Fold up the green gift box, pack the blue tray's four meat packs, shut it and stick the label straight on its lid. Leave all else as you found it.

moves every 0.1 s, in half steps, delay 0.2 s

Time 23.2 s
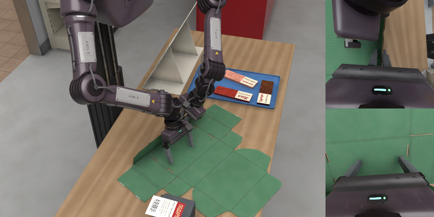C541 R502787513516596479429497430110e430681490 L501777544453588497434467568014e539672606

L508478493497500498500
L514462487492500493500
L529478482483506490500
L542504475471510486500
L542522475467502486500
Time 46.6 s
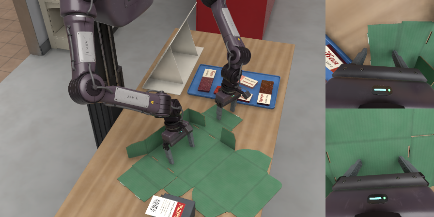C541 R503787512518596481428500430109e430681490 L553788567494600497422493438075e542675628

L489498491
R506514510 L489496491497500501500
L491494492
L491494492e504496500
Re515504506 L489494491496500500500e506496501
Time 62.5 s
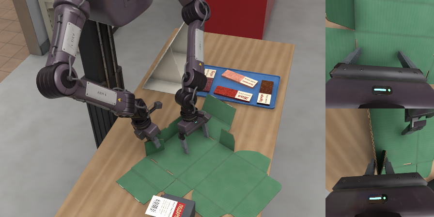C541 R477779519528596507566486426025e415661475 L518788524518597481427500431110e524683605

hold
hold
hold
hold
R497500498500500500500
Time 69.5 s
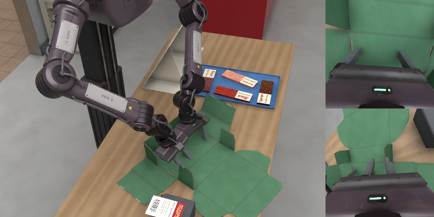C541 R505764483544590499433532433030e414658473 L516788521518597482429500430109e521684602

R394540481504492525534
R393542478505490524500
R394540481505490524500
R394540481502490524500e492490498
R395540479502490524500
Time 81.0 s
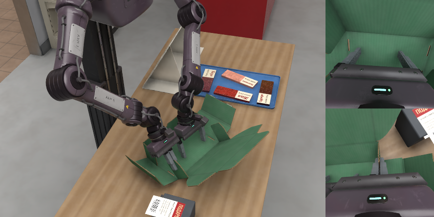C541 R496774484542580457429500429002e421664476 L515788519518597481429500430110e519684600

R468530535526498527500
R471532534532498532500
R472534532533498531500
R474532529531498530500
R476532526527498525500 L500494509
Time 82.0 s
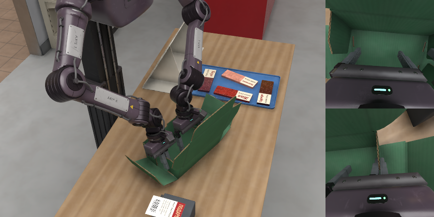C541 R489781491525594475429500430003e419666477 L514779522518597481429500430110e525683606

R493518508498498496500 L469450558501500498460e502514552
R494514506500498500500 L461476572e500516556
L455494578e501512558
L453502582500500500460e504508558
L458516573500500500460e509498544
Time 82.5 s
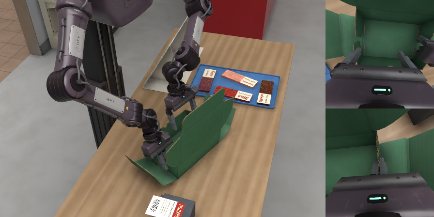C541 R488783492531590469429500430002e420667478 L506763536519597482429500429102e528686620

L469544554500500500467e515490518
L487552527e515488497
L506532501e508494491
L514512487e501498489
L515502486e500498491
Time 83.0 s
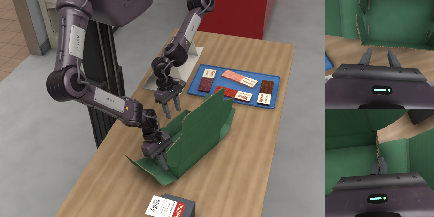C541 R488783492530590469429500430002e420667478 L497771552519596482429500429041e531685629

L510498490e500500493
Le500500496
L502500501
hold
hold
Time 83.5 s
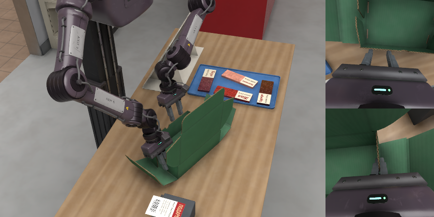C541 R488784492531590469429500430002e420667477 L500772549519597482429500429040e531685627

hold
L501498503
L505490503
L524456511495502504500
L550422522488504509500
L583422532481506512500e564438590
L606442536479508513500
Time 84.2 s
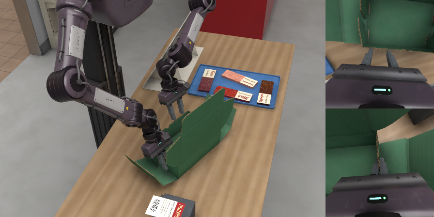C541 R488784492531590469429500430002e420667477 L502768550517596480429498430040e533684630

L618460535475510516500
L620476536472510516500
L621500535473510515500
L619524534475510516500
L616536534475508516500
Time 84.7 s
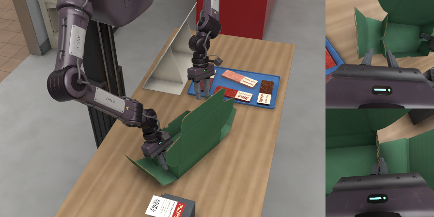C541 R488784492530590469429500430002e420667478 L530754559502591459425474438040e546665658

L606538533476508514500e502492504
L564522521484506507500
L519504506
hold
hold
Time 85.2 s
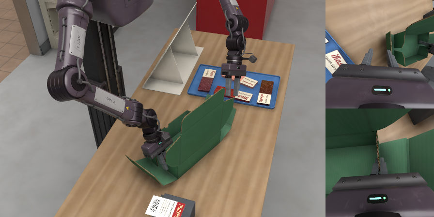C541 R488784492530590469429500430002e420667478 L559761567488580442425454452040e546660664

hold
hold
L498502499
L497502498
hold
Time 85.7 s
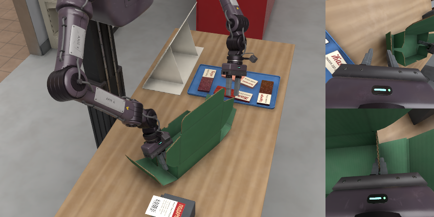C541 R488784492530590469429500430002e420667478 L559761567488580442425454452040e546660665

hold
hold
L495524493495502504510
L491548483493504508500
L489556480493506508500
L490548478492506507520
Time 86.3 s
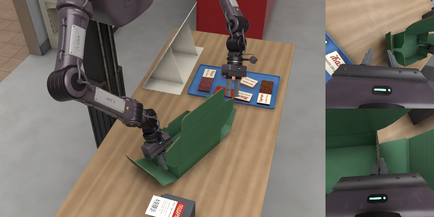C541 R488784492530590469429500430002e420667478 L558764566487579441426453453040e546662663

L476528473492506507500
L465506464492504509510
L464492459490504510500
L462490458490506510500
L458494457490506510500
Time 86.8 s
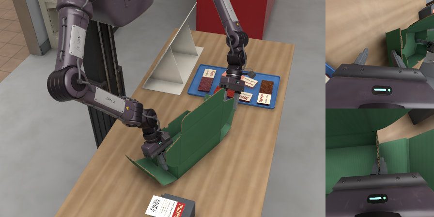C541 R488784492530590469429500430002e420667478 L553774559477573436428443461070e544670653

L456498456491506508494
L458502457e496514470
L456506461e496512475
L442498469
L431490479
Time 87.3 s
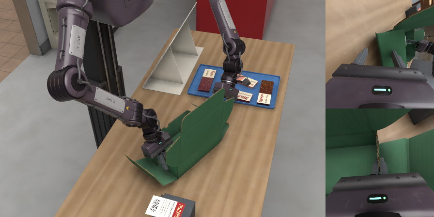C541 R488784492530590469429500430002e420667478 L542772547468565431431434470070e542674646

L438486479
L458486476503500499491
L473492478507496495500
L485498482512492486491
L496506484519488474500
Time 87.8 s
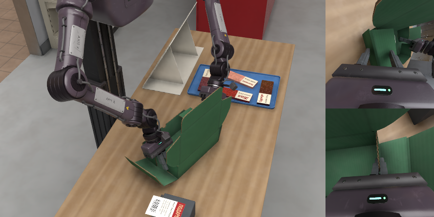C541 R488784492530590469429500430002e420667478 L528770539468566432431435469055e540677646

L507512488525484464493
L511516493529480461500e498508467
L507520495533478463494
L506530497533480466500
L505538499531482469500
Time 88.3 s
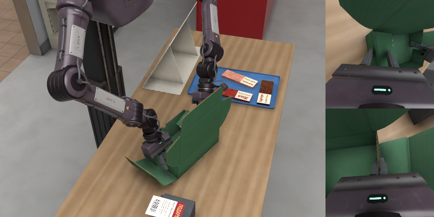C541 R488784492530590469429500430002e420667478 L527771536495583444423461449041e539678642

L504546500526486475500
L503556502520492481500
L501562505516496488500
L504566509513498494490
L511564518511502497490
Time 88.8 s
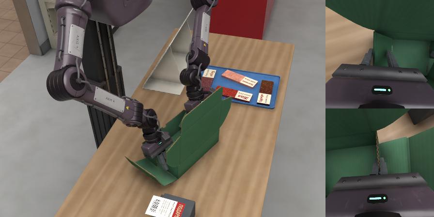C541 R488784492530590469429500430002e420667478 L528774534526590465428494431041e534683629

L519560527509504500490
R502502497502500501500 L502502497500500500500
hold
hold
hold
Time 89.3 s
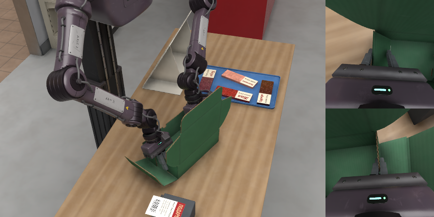C541 R488784492531590469429500430002e420667478 L528776534529590467430497429040e533684628

hold
R501500503504500505500 L493496508493508508510
R501496503510500510500 L489490512485514519506
R502496501512498511500 L494490519481514521500
R502496501510498510528 L495488518481514521500
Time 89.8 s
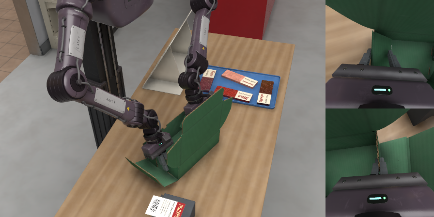C541 R488783491529591470428500430002e420667477 L527775533525590465429493430050e534684629

R501498503507500508500 L496494511489508515500
hold
hold
hold
hold
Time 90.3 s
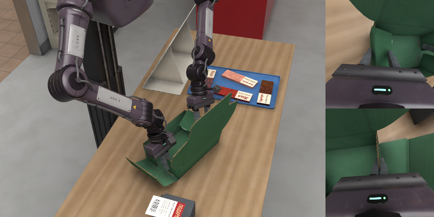C541 R489782491521595477428499430006e420666477 L526773536509588453425474439046e537681639

R498492503 L500500504
R490456513
R481420521500496500500
R478414522499482502500
R480430519500466504540
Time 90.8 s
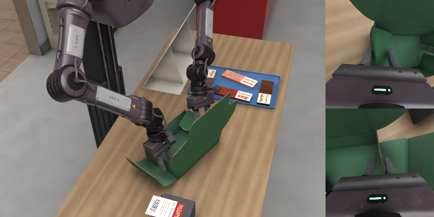C541 R488779492521595477429499430030e419664476 L526773536509588453425474439046e537681639

R489456512499450506540e487460483
R493478508500440509540
R494490506500436509540
R493494505500434509538
R493494505501434510500
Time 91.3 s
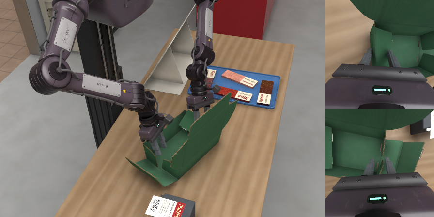C541 R484763496524596485458496409038e412653471 L526773536509588453425474439046e537681639

R491496504501434510500
R493498505500434509500
R494498503500434509500e520492493
R495500501500434509500
R496500500500436509500
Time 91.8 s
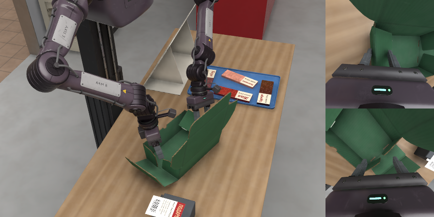C541 R482762497520598500521496402076e412649470 L526773536509588453425474439046e537681639

R500506496500440509500
R505512491500446507500
R504510493500468504500
hold
hold
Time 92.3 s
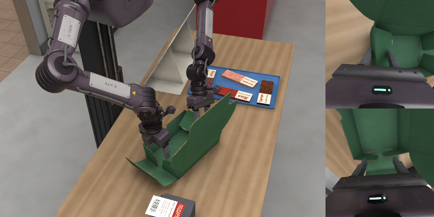C541 R481763495509599509572500431076e419649469 L526773536509588453425474439046e537681639

hold
hold
hold
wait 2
R501514505500500500497
R502526508500502500500
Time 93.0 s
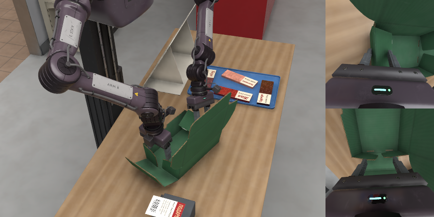C541 R482764495508599509575500434076e419649469 L526773536509588453425474439046e537681639

R500524507
R501516503
R501508503500500500492
R498506503500500500479
R495506504
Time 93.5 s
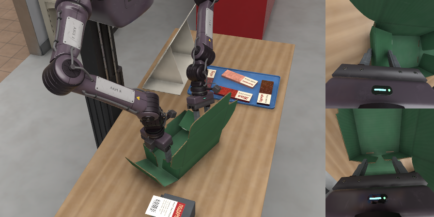C541 R482768496508599509574500433072e421652469 L526773536509588453425474439046e537681639

R496506502
R496510502
R497512501
hold
L500502500501500498490
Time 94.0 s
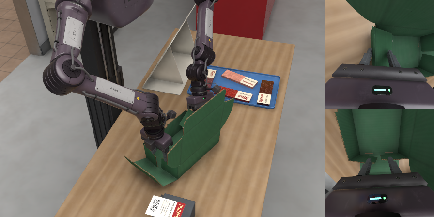C541 R482769496509599509574499433051e422652470 L526773536509588453426474438046e537681639

L502514501511494488500e494506471
L503526499525486477500e484514447
L503530499525484477500
L499532497517488482500
L498530499511492488500
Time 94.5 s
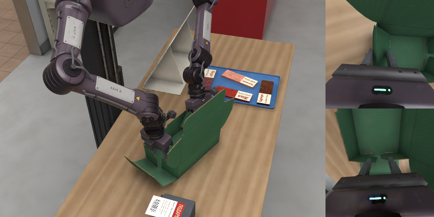C541 R482770496509599508574499433050e422653470 L527776536519590461427487433037e535682633

L501524503508496493472
L509518512
L511514513499500502490
R495512504 L510510510500500500493
L508508509501498498495
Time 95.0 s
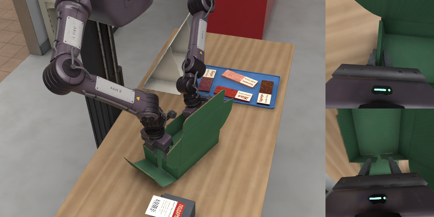C541 R483769496509599508574499433051e422653470 L528783537530591472431501428013e531685626

L507506508501498498490
hold
hold
hold
hold
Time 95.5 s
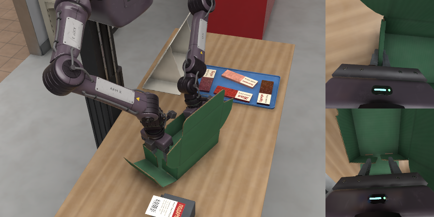C541 R483769496509599509574499433051e422653470 L528783538530591472431500428008e531685627

L503510506501500498509
L500518504
L500524504
L500528504
L501520503
L501522503
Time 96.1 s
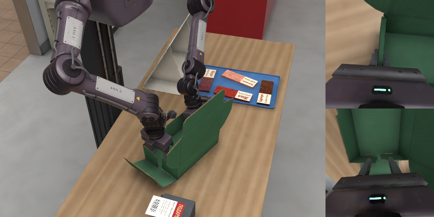C541 R483769496509599508574499433051e422653470 L528785538530591472431500428009e530686626

L503520502499500497509
L503520502499500497510
hold
hold
L503514502
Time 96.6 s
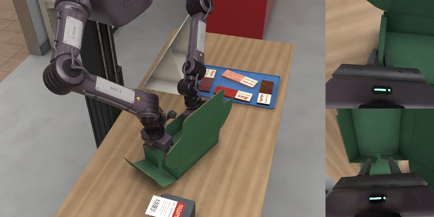C541 R483770496509599508574499433050e422653470 L528786538529592473431500428020e530686625

hold
L503514502498500496497
L503514502498500496496
hold
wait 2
R495510501502500501512 L503514502500500496497
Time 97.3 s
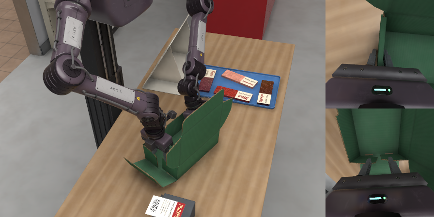C541 R483770496509599508574499433050e422653470 L528786538528592473430500428016e530686625

R494508503 L503516502
R492506502501502503500 L503516502498498496500
R492502502501504503500
R491500504
R491502504502504501500 L505512503
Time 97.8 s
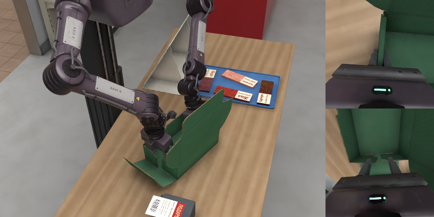C541 R482769495509599508574499433051e422653470 L528786538528592473430500428013e530686625

R491492504502504501497 L505510503
R476454502503510499500
R462420494506518497500e436442491
R460430482513534494500
R468460468521550491497 L503510502
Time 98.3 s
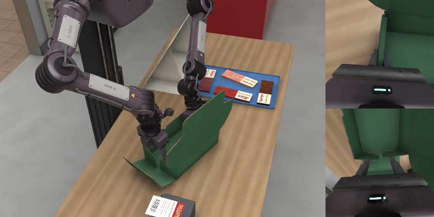C541 R478762495510599510569500428060e417650469 L528786538528592473431500428013e530686626

R470478460525556489500
R475482456523558488497
R474490457523558488500
R475496456525556489497
R475504456525556489500
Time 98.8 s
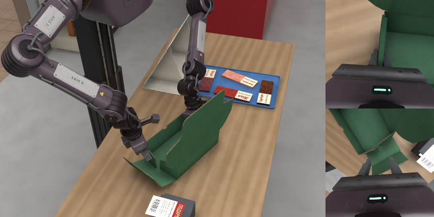C541 R470753485526594520528512405052e398636471 L528786538529592473431500428013e530686626

R475512456522556490497
R473520455522556490500
R473524455523558488497
R474526453523558488500
R476524457520552489497
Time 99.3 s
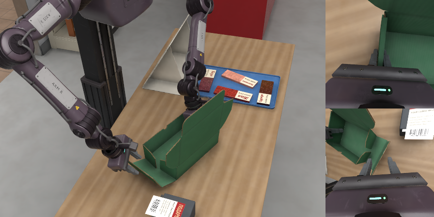C541 R462756472547586521478534409043e392632473 L528786538529592473431500428013e530686626

R484516475513532494500
hold
hold
hold
hold
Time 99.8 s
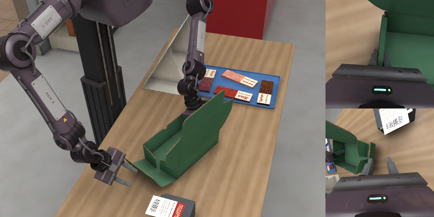C541 R458761465558580515455547424040e392635474 L528786538529592473431500428013e530686626

R503524506501500498510
R508548514506500494500
R509556517508498493500
R514550520507498492530e535554499
R538528538511494488500
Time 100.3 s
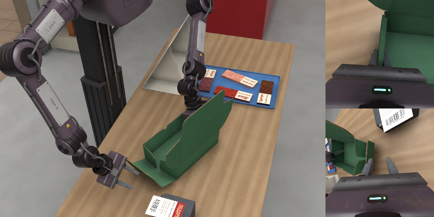C541 R459767466560578517456551426040e394640473 L528786538529592473431500428013e530686625

R562504554517490482500
R560498557515492486500
R551498552510494490494
R545502546
R537506544
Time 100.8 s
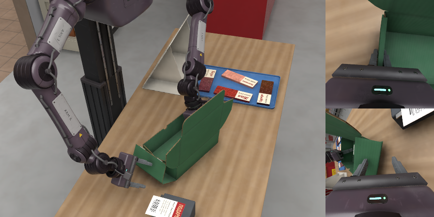C541 R471772478568567530468564430070e402651474 L528786538529592473431500428013e530686626

R529498558
R522490570
R523486561e505496496
R525486542499500502491
R525490526494504506500
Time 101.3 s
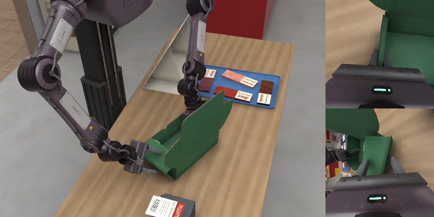C541 R480771493568566532469566431064e404654474 L528786538529592473431500428013e530686626

R518496517486506513490
R514504503473512519500
R513512494466518524493
R512518491463520529500
R508520493463520532495
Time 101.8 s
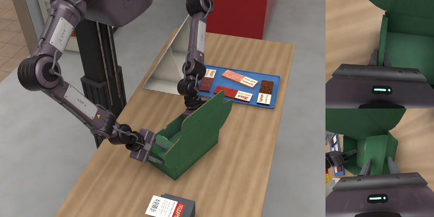C541 R485771497562577516456550425041e405652473 L528786538529592473431500428013e530686626

R505526496466520531500
R505532499470518529497e551542508
R504534498477516524500
R506536501483512518500
R505534503489506512500
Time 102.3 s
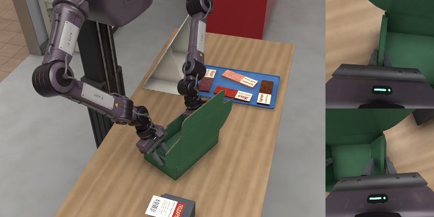C541 R486776495538590480434511426034e413659474 L528786538529592473431500428013e530686625

R502528501494504506490
R492522493498502503474
R487518490502498501490
R485520489502498501490
R487520490500498504490
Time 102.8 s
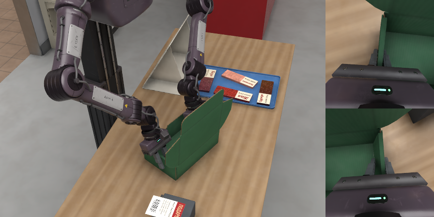C541 R486781494530591471429501429024e419665477 L528786538529592473431500428013e530686625

R488520493497500505490
R490520494497500505490
R490518494497498505490
R490518494497498505490
R490518494497500505491
